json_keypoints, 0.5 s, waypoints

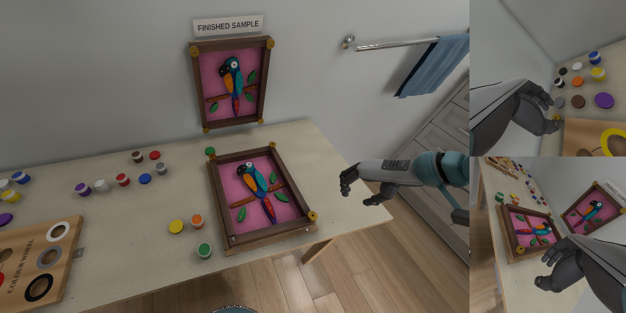R 399 -294 146, 0 0 -100, 65 76 0, 31, tips 15 23 125, 24 69 125, 6 70 126. L 321 749 100, 1 -1 -100, -59 -80 0, 30, tips 15 -24 124, 24 -70 125, 6 -69 125. Base. Head 0 49. Camera 164 0 554, 66 0 -75, 0 -100 0
{"right": {"points": [399.6, -293.6, 265.9, 382.8, -313.1, 145.9, 416.1, -273.9, 145.9], "thumb": [15.0, 23.4, 124.6], "index": [23.9, 69.4, 125.3], "middle": [6.4, 70.2, 125.8]}, "left": {"points": [319.8, 750.0, 219.9, 305.6, 728.9, 100.0, 335.5, 769.4, 99.9], "thumb": [14.8, -24.0, 124.4], "index": [23.6, -69.6, 125.4], "middle": [6.5, -69.2, 124.9]}, "base": [0.0, 0.0, 0.000], "head": [0.000, 0.849]}

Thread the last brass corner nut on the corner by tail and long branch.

{"right": {"points": [398.2, -294.8, 266.1, 380.8, -314.1, 146.1, 414.0, -274.9, 146.0], "thumb": [14.3, 22.9, 124.6], "index": [23.8, 68.6, 125.5], "middle": [6.3, 70.8, 125.7]}, "left": {"points": [313.2, 793.0, 182.6, 302.7, 771.0, 62.5, 325.5, 815.8, 62.8], "thumb": [14.1, -23.5, 124.4], "index": [23.6, -70.1, 125.3], "middle": [6.5, -69.8, 124.9]}, "base": [0.2, -0.6, 0.000], "head": [-0.015, 0.851]}
